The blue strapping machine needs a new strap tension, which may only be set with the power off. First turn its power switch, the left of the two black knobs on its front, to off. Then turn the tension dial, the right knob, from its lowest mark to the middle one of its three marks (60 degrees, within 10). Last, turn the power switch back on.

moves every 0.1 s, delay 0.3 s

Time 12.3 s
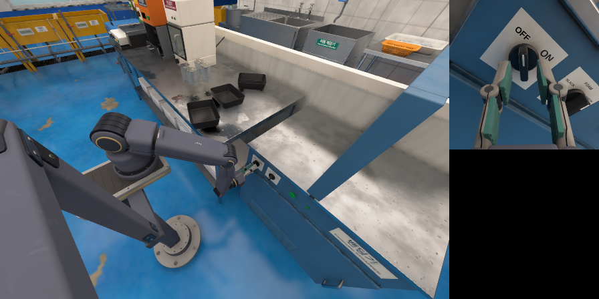C550 R541676370579500562543429444029e503601332

R501500500
hold
hold
hold
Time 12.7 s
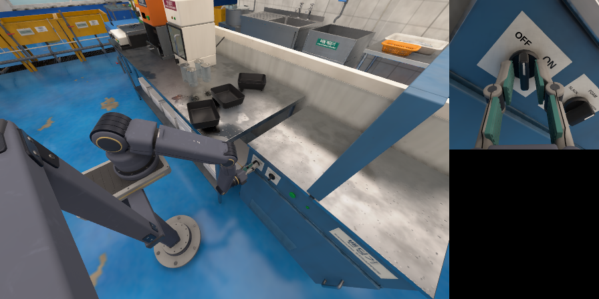C550 R543675371579500562543429445020e503601333

hold
R500500500509500507500
R500500500520500516500
R500500500530500524500
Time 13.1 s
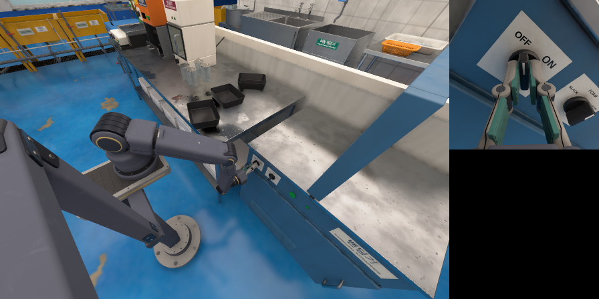C550 R543676371579500562544429444010e503601333

R500500500538500530500
R500500500541500532500
R500500500541500532500
R500500500541500532500
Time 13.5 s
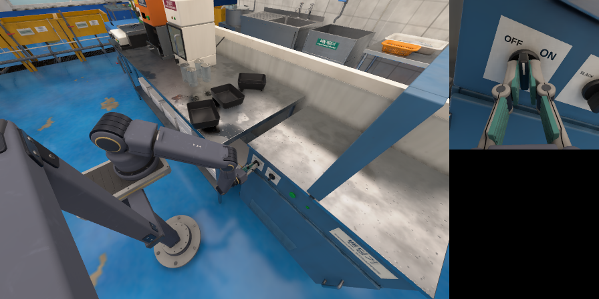C550 R543676371579500562558467426010e503601329

R500500500540500531500
R500500499531500524500
R500500499521500516519
R500500499511500509500
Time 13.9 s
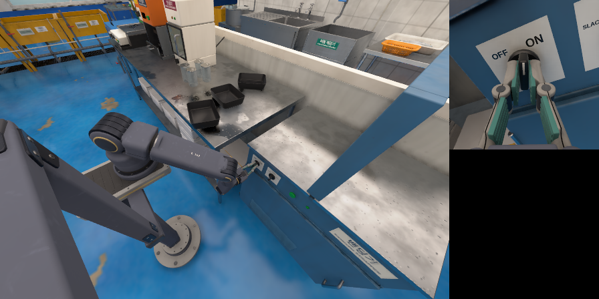C550 R543676371579500562555544429010e502603319

R500500499504500503500
hold
hold
hold
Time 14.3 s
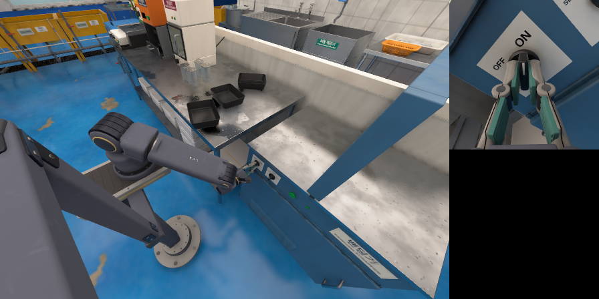C550 R543676371579500562543571445010e501604315

hold
hold
hold
R494500496500500500540
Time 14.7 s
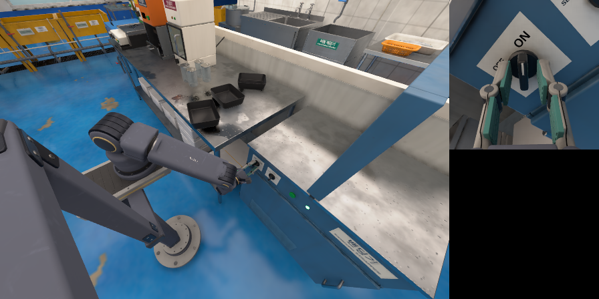C550 R543675371579500562543572445029e501604315

R488500491500500500540
R480500484500500500540
R474500479500500499540e496502483
R471500477499500499540
R470500476499500499540
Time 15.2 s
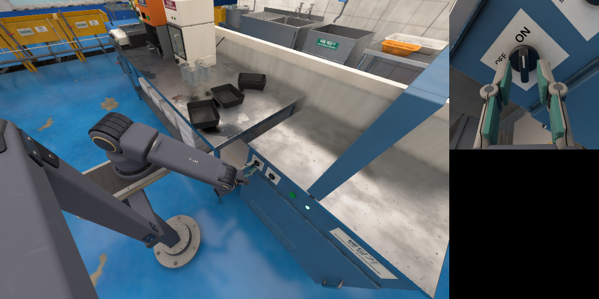C550 R539675368579500562543572445029e501604313

R476500481500500499540
R483501487500500499540e498503498
R491500493500500499540e500501503
R498500498500500500540
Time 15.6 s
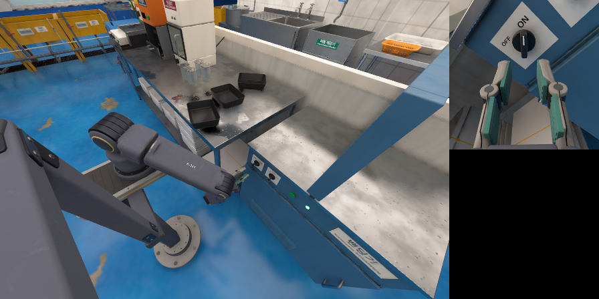C550 R526675358579500562543571444029e499604306

R500500500500500500540
R500500500500500500540
R500500500500500500540
hold
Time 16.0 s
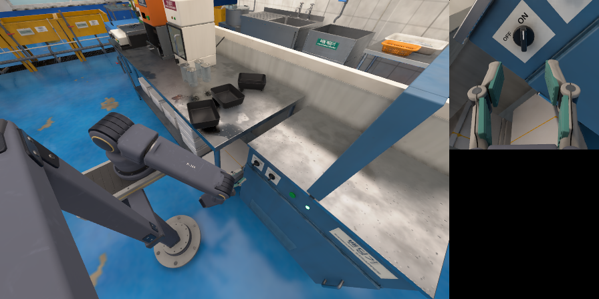C550 R523676356579500562543571444052e499605306

hold
hold
hold
hold
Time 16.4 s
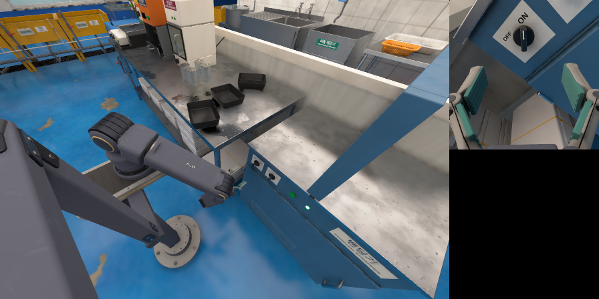C550 R523676356579500562544571444082e499605306

hold
hold
hold
hold
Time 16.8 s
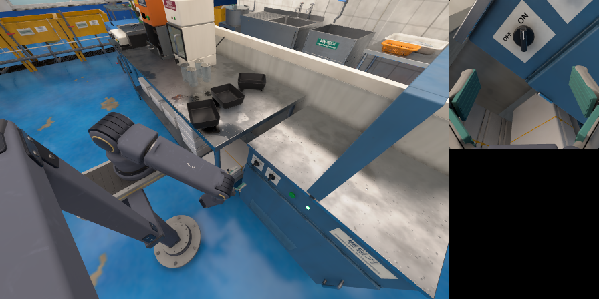C550 R523676356579500562544571444096e499605306

hold
hold
hold
hold
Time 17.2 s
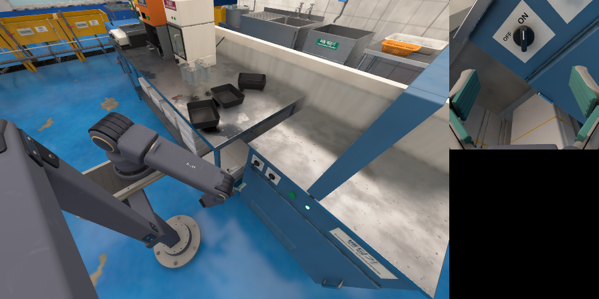C550 R523676356579500562544571444096e499605306

hold
